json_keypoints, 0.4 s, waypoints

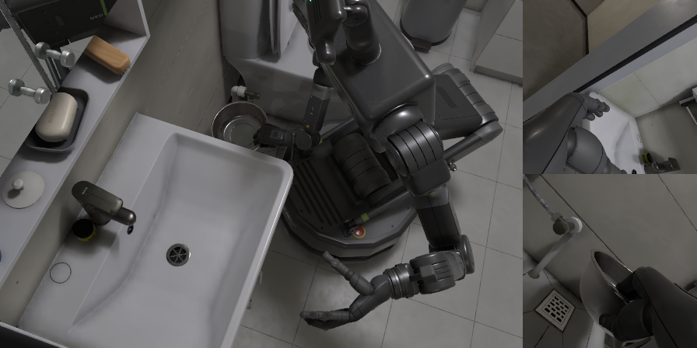R 231 -275 222, 20 -36 -91, 72 -58 39, 0, tips 15 39 124, 19 54 125, 4 50 125, -12 47 121, -28 50 109. L 440 394 898, 68 -74 -2, -71 -66 23, 96, tips 15 12 123, 21 -106 124, 4 -106 125, -13 -107 122, -28 -104 102. Camera 653 541 1838, -21 -39 -90, -90 43 2
{"right": {"points": [206.3, -231.3, 330.9, 223.4, -269.1, 217.9, 237.8, -280.6, 225.7], "thumb": [14.9, 38.5, 124.4], "index": [19.4, 54.0, 124.9], "middle": [4.3, 49.6, 125.1], "ring": [-11.9, 46.9, 120.6], "little": [-27.9, 50.2, 108.6]}, "left": {"points": [359.2, 482.5, 899.6, 398.9, 355.7, 910.8, 481.8, 432.4, 884.4], "thumb": [15.0, 12.0, 123.1], "index": [21.1, -105.6, 124.2], "middle": [4.0, -106.2, 125.3], "ring": [-12.6, -106.9, 121.5], "little": [-28.1, -104.4, 102.2]}}

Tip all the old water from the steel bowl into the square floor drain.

{"right": {"points": [221.0, -236.3, 317.6, 228.4, -272.6, 203.1, 243.5, -284.1, 209.5], "thumb": [11.5, 73.1, 106.6], "index": [19.5, 34.6, 115.6], "middle": [4.6, 46.1, 123.1], "ring": [-11.6, 45.0, 119.6], "little": [-26.1, 46.6, 107.0]}, "left": {"points": [359.5, 483.6, 898.7, 398.8, 356.8, 910.4, 481.9, 433.1, 883.8]}}
